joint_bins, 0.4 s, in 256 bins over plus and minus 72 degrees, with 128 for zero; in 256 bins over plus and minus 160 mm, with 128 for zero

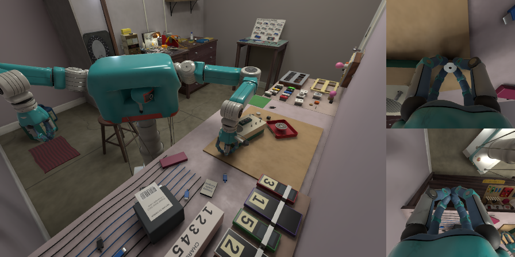R joints 106 90 -84 124 113 -88 -33, 369 -318 177, 0 1 -100, 3 100 1, 5, tips 0 -9 124, 9 0 124, 0 9 123, -9 0 123. L joints 59 79 -55 109 -91 85 26, 437 377 27, 0 -1 -100, 96 -29 1, 18, tips 0 15 123, 16 0 122, 0 -16 123, -15 0 122. Torso joints 338. Base. Camera 984 138 598, -79 13 -60, 18 98 -2

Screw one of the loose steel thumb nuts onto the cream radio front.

128 128 128 128 128 128 128 8 128 128 128 128 128 128 128 128 128 128 128 128 135 132 132 129 136 136 133 5 128 128 128 128 128 128 128 128 128 128 128 128 128 128 128 128
